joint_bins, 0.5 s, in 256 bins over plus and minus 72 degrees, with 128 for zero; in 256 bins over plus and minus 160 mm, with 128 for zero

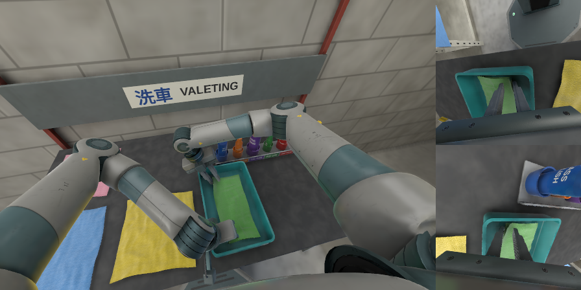R joints 74 14 -100 95 -102 100 -95, 508 -80 33, -13 -37 -92, 1 -93 37, 24. L joints 70 6 -119 137 -149 77 144, 277 -84 31, 14 -37 -92, -1 93 -38, 24. Torso joints 762. Base. Head -12 48. Camera 133 -17 685, 65 -14 -75, -21 -98 0

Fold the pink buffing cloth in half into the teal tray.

133 127 125 129 134 125 129 49 132 127 131 132 134 132 130 49 128 128 128 128 128 128
